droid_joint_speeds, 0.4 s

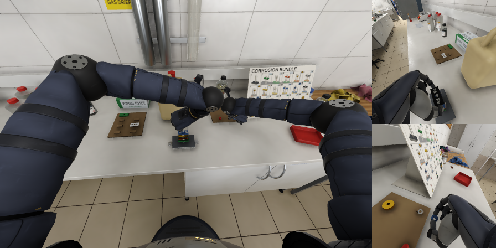R joints 89 35 -113 82 -128 84 -28, 653 -307 45, 37 1 -93, 4 -100 0, 5, tips 17 32 107, 18 60 108, 6 44 65, -10 42 58, -22 41 53. L joints 105 1 -107 92 -94 104 10, 514 2 165, 41 -10 -91, 7 -99 14, 30, tips 15 -15 124, 15 -76 125, 7 -45 66, -10 -42 58, -22 -41 53. Torso joints 685. Base. Camera 130 -2 567, 68 -2 -73, -3 -100 0

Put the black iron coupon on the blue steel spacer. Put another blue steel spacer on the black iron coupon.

[0.00, 0.00, 0.00, 0.00, 0.00, 0.00, 0.00, 0.99, 0.000, 0.000, 0.000, 0.000, 0.000, 0.000, 0.000, 0.000, 0.000, 0.000, 0.000, 0.000, 0.000, 0.000, 0.000, -0.09, -0.03, -0.08, -0.02, -0.07, -0.05, 0.04, 0.85, 0.000, 0.000, 0.000, 0.000, 0.000, 0.000, 0.000, 0.000, 0.000, 0.000, 0.000, 0.000, 0.000, 0.000, 0.000, 0.000, 0.000, 0.000, 0.000]
